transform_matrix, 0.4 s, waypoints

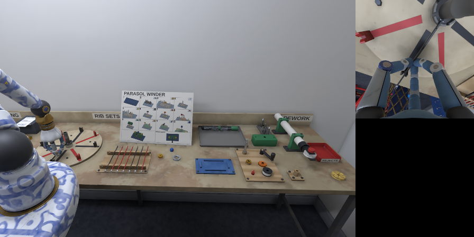R 417 162 49, -1 -1 -100, 1 -100 1, 0, tips 0 -12 145, 5 2 146, -5 2 146. Base. Camera -345 -481 681, 87 4 -49, 4 -100 -1
matrix: 1.000 0.007 -0.008 0.417 0.007 -1.000 -0.008 0.162 -0.008 0.008 -1.000 0.049; gripper: 0.000; thumb: 0.000 -0.012 0.145; index: 0.005 0.002 0.146; middle: -0.005 0.002 0.146
base: 0.000 0.000 0.000

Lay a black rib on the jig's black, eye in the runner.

matrix: 1.000 0.007 -0.007 0.417 0.007 -1.000 -0.012 0.162 -0.007 0.012 -1.000 0.040; gripper: 0.006; thumb: 0.000 0.000 0.139; index: -0.014 -0.008 0.132; middle: 0.014 -0.008 0.132
